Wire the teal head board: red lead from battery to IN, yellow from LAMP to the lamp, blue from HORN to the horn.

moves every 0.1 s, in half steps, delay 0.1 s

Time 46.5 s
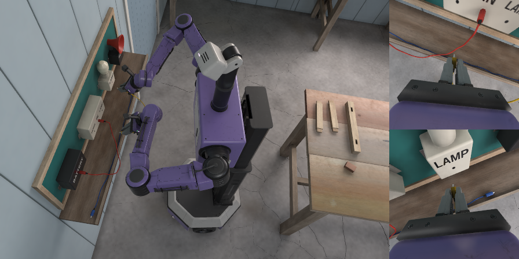C560 R429824496434572520530501595012e514762549 L439827438435576498499501600013e470777355

R505472523501474501500 L435454606503532500500
R493480518500480500500 L418460579503534500500
R480486514500486500500 L414470555503530500500e505516523
R476492509 L424482528503520500500
R477498505 L443492513
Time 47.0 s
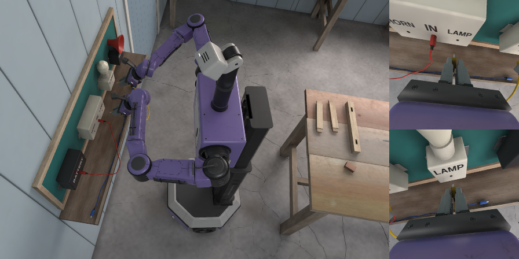C560 R427820500431572511516500599012e524764552 L422819455437576513520500598013e471778365

R487500501 L467500504501504501500
hold
L496500498
hold
hold
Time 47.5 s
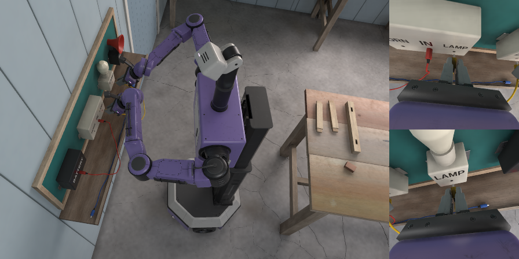C560 R425820500431572511516500599012e522764551 L419819455436576514522500598013e471779365

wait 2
R496498498499498499500 L497500500
R492496500500496497500 L494502500499498499500
R486496500 L492502500
R484498501 L489502500
R486498500 L487500501
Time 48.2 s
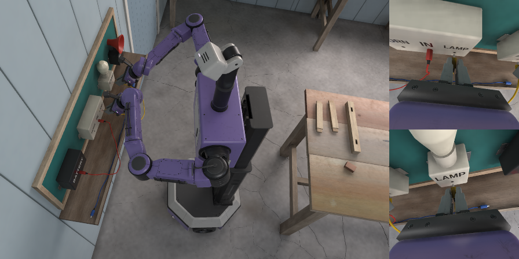C560 R424819500432572510515500599012e521763551 L418820455437576513521500598013e471779366

R487498501 L486500503
R487498501 L486500503
R483500502 L483500502
R480500502 L482500501
R479500504 L477500502
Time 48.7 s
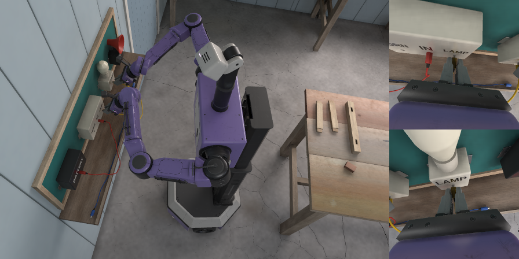C560 R422819500432573510515500599012e519763551 L416820456437577513521500598013e471779368

R476500504 L474502502
R472502505 L473502504
R472502505 L473504504
hold
hold
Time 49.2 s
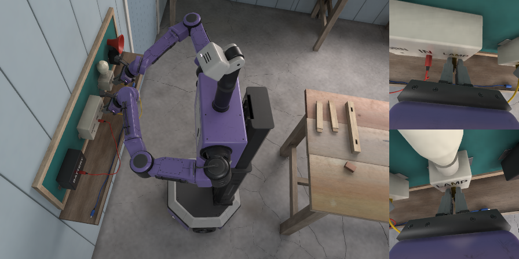C560 R421819500433574510514500599011e517762550 L415820456438577513520500598013e471779369

hold
L476504504501502504500
R479502504 L477502502
R486502503 L487502501
R496500501 L494502500
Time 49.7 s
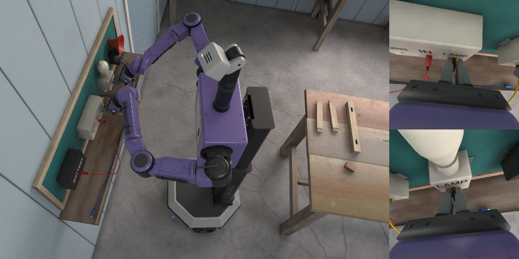C560 R421819500433574510515500599011e517762550 L415820456438578513521500598013e471779369

R500500500 L499502499
R503500500 L501502499
L503502497
R501500499
hold
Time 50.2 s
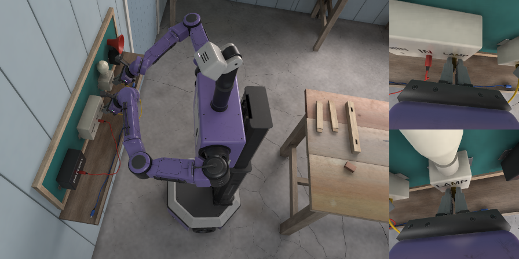C560 R421819500432572510514500599011e519763551 L415820456437576514521500598013e471779367

hold
hold
L501500499500500500500
hold
hold
hold
